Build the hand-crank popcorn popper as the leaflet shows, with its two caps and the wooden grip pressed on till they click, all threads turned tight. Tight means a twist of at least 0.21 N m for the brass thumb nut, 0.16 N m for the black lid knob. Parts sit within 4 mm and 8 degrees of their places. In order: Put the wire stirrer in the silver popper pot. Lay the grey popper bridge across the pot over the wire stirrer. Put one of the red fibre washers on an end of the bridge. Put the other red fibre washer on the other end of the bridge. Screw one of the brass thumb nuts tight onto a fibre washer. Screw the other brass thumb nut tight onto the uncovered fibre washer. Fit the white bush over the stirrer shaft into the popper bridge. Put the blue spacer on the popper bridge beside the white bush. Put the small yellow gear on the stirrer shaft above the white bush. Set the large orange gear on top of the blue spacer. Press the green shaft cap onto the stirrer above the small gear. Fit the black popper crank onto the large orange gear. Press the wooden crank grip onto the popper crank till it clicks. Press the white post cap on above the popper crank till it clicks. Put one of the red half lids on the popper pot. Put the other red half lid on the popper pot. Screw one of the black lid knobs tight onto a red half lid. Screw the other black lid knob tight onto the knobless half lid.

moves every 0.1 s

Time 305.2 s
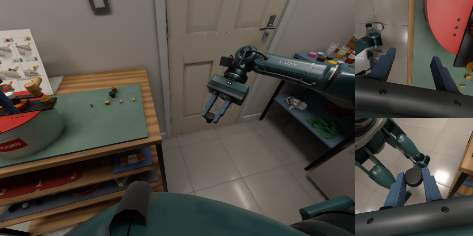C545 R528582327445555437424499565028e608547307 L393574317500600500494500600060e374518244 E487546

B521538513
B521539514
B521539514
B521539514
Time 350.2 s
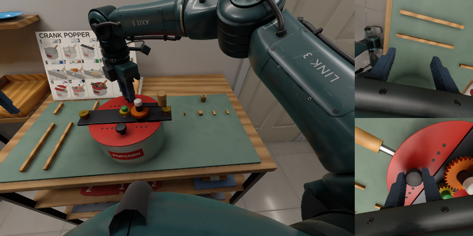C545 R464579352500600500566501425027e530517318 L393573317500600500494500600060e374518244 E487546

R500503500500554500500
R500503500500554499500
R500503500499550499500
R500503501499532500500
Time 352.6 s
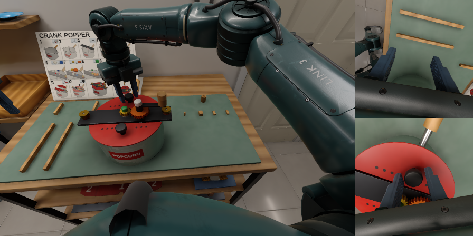C545 R464580352500600500577500564037e531522319 L393574317500600500494500600060e374518244 E487546

R500500500500446500500
R500500499500445500500
R500500500500445500500
R499500500500445500500
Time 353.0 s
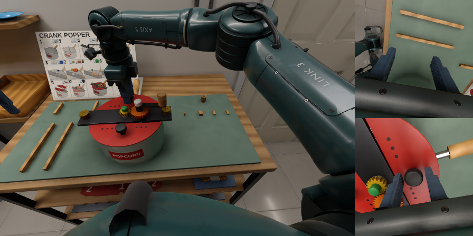C545 R464580352500600500494500600037e532524320 L393574317500600500494500600060e374518244 E487546

R499500500500445500500
R500500500500445500500
R500500500499446501500
R500500500499446500500
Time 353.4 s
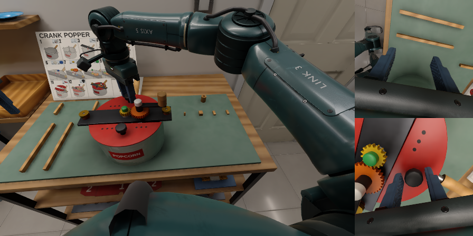C545 R464580352500600500422500563037e532526321 L393574317500600500494500600060e374518244 E487546

R500499500500445500500
R500500499500445501500e501500501
R501500500500445501500
R500500500500445500500
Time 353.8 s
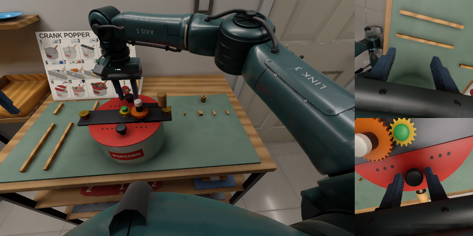C545 R464580352500600500401500484037e532527321 L393574317500600500494500600060e374518244 E487546

R500500500500445500500
R500500500500458500500
R500500500500480500500
R500500500
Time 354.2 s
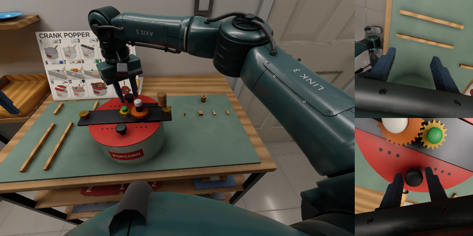C545 R464580352500600500420500440037e532528321 L393574317500600500494500600060e374518244 E487546

hold
R500500500500500500463
hold
hold
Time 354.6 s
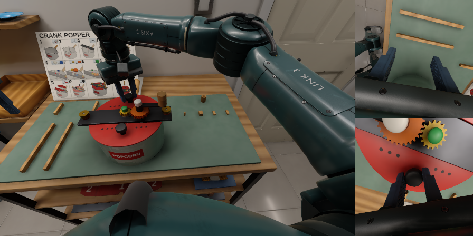C545 R464580352500600500421500439028e532528321 L393574317500600500494500600060e374518244 E487546

hold
R500500500500513500500
R500500500500535500500
R500500500500550500500
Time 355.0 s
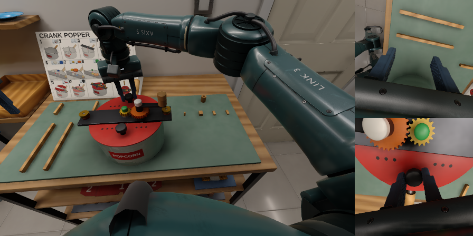C545 R464580352500600500405500470027e532528321 L393574317500600500494500600060e374518244 E487546

R500500500500554499500
R500500500500555499500
R500500500500555499500
R500500500500555499500e500494498
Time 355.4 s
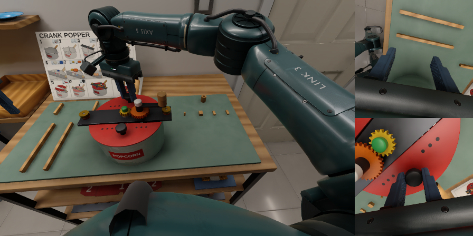C545 R464580352500600500414500550027e532527321 L393574317500600500494500600060e374518244 E487546

R500500500500555499500
R501500500500555499500
R500500500500555500500
R500500500500555500500
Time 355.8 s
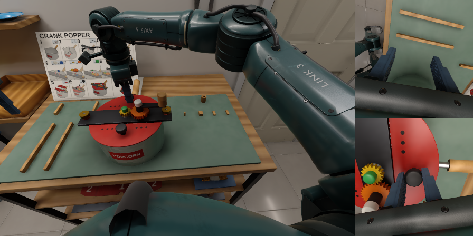C545 R464580352499600500480500598027e532525320 L393574317500600500494500600060e374518244 E487546

R500500500500555499500
R500500500500555499500
R500500500500555500500
R500500500500555500500e499494498
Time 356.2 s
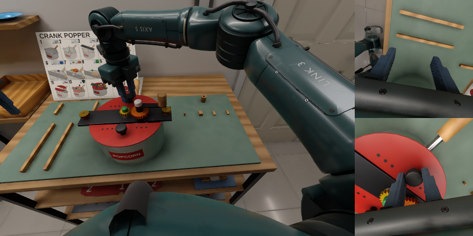C545 R464580352500600500550500586027e532524320 L393574317500600500494500600060e374518244 E487546

R500500500500555499500
R500500500500555499500
R500500500500555500500
R500500500500555500500
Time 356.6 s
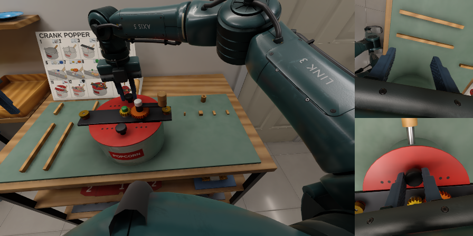C545 R464580352500600500599500510027e531521319 L393574317500600500494500600060e374518244 E487546

R500500500500555500500
R500500500500555500500e497492497
R500500499500554500500
R500500500500554500500
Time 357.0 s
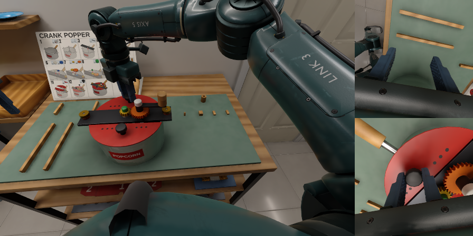C545 R464580352500600500575500434027e530518318 L393574317500600500494500600060e374518244 E487546

R500500500500555500500
R500500500500556500500
R500500500500555500500
R500500500500542500500
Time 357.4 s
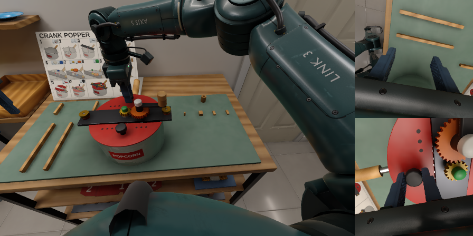C545 R464580352500600500503500400027e529516317 L393574317500600500494500600060e374518244 E487546

R500500500500520500500
hold
hold
R500500500500500500510
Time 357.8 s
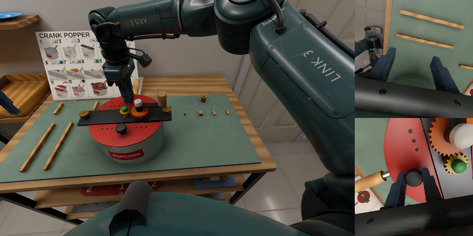C545 R464580352500600500493500400028e529515316 L393574317500600500494500600060e374518244 E487546

hold
hold
hold
R500500500500496500500
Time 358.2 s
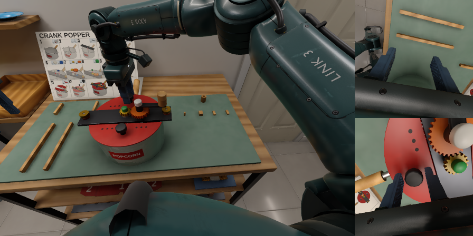C545 R464580352500600500494500400037e529515316 L393574317500600500494500600060e374518244 E487546

R500500500500477500500
R500500500500456500500
R501500501500447500500
R501500500500445500500
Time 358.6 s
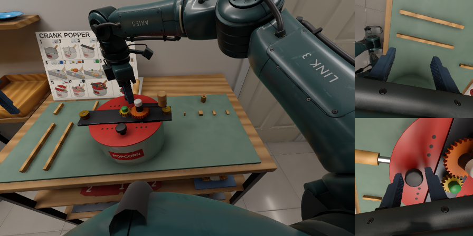C545 R464580352500600500546500411037e530517317 L393574317500600500494500600060e374518244 E487546

R500500500500445500500
R499500500500445500500
R500500500500446500500
R500500500500445501500e503501501
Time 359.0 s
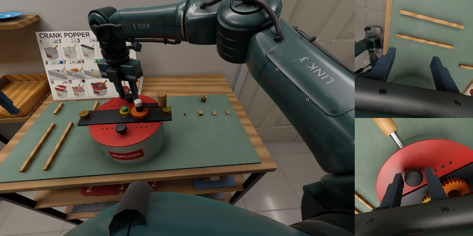C545 R464580352500600500599500485037e531520319 L393574317500600500494500600060e374518244 E487546

R500500500500445501500
R500500500500446500500
R500500500500446500500
R500500500500445500500
